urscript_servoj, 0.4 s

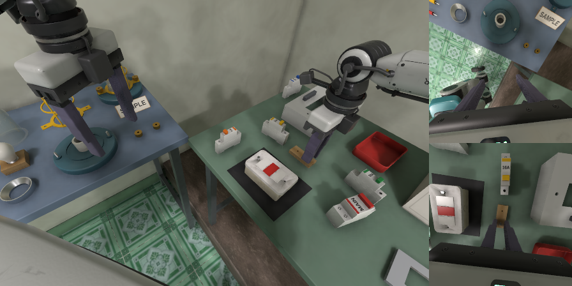R joints 98 16 -108 69 -77 78 -6, 553 -95 31, 0 0 -100, 83 -55 0, 20. L joints 102 73 -78 124 -73 107 -36, 340 310 178, 1 -1 -100, 100 0 1, 90. Torso joints 340. Base. Head 21 48. Camera 144 28 457, 63 24 -74, 35 -94 0
servoj([1.7033, 0.2826, -1.8877, 1.2080, -1.3478, 1.3579, -0.1068]) # right
rq_move(214) # right
servoj([1.7848, 1.2734, -1.3613, 2.1696, -1.2780, 1.8638, -0.6244]) # left
rq_move(76) # left
set_torso([0.340])
set_base([0.000, 0.000, 0.0000])
set_head([0.3593, 0.8385])

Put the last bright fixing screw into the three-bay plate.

servoj([1.7129, 0.2840, -1.8830, 1.2110, -1.3427, 1.3677, -0.1055]) # right
rq_move(254) # right
set_base([0.000, 0.000, 0.0002])
